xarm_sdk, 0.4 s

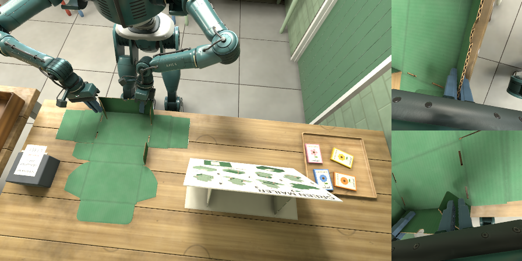R 443 -105 70, 17 26 -95, 1 -97 -26, 8. L 406 66 27, 37 -20 -91, -92 0 -38, 3. Base. Camera 847 316 829, -40 -1 -91, -6 100 2
right.set_servo_cartesian([442.7, -105.1, 69.7, -164.8, -9.6, -1.8])
right.set_gripper_position(64)
left.set_servo_cartesian([405.8, 66.0, 26.7, -157.1, -10.7, -94.6])
left.set_gripper_position(21)
base.move(0.0, 0.0, 0.0)

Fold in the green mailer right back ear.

right.set_servo_cartesian([513.8, -155.8, 96.4, -166.7, -6.3, -0.5])
right.set_gripper_position(294)
left.set_servo_cartesian([406.1, 66.1, 21.9, -157.7, -11.0, -94.2])
left.set_gripper_position(4)
